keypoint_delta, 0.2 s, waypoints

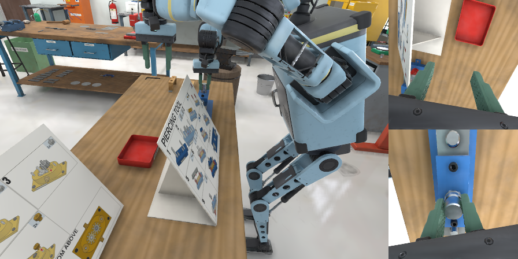R 65 392 940, 0 100 0, -100 0 -9, 24. L -106 218 683, 1 100 0, -99 1 12, 57. Base. Camera 1380, 3 56 83, 100 -5 0

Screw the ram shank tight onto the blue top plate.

R500500501511500500491500499 L500500500 B500500500
